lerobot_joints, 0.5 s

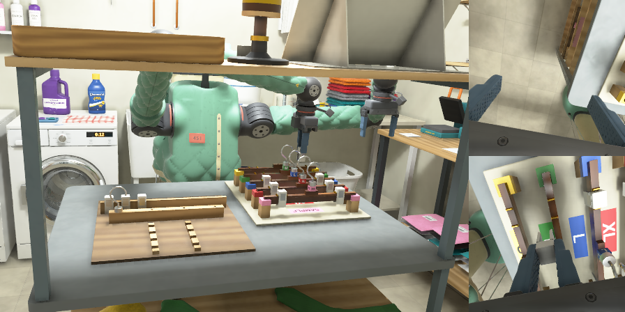R joints 124 2 -100 104 122 -76 4, 525 266 156, -1 0 -100, 100 1 -1, 20. L joints 145 88 -116 119 106 -114 34, 516 565 208, 0 0 -100, 0 -100 0, 110. Torso joints 484. Base. Camera 1830 -344 500, -93 26 -26, 26 97 5
{"right_j1.pos": 124.3, "right_j2.pos": 2.4, "right_j3.pos": -99.8, "right_j4.pos": 103.7, "right_j5.pos": 122.5, "right_j6.pos": -75.6, "right_j7.pos": 3.5, "right_grip.pos": 18, "left_j1.pos": 145.0, "left_j2.pos": 87.8, "left_j3.pos": -115.9, "left_j4.pos": 118.8, "left_j5.pos": 106.2, "left_j6.pos": -114.2, "left_j7.pos": 34.0, "left_grip.pos": 100, "t1.pos": 483.6, "forward.pos": 0.0, "left.pos": 0.0, "turn_left.pos": 0.0}

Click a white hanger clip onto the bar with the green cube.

{"right_j1.pos": 122.3, "right_j2.pos": -1.1, "right_j3.pos": -101.3, "right_j4.pos": 100.0, "right_j5.pos": 120.6, "right_j6.pos": -74.3, "right_j7.pos": 3.1, "right_grip.pos": 1, "left_j1.pos": 145.1, "left_j2.pos": 87.7, "left_j3.pos": -115.8, "left_j4.pos": 118.9, "left_j5.pos": 106.3, "left_j6.pos": -114.3, "left_j7.pos": 34.1, "left_grip.pos": 100, "t1.pos": 482.7, "forward.pos": 0.0, "left.pos": 0.0, "turn_left.pos": 0.0}
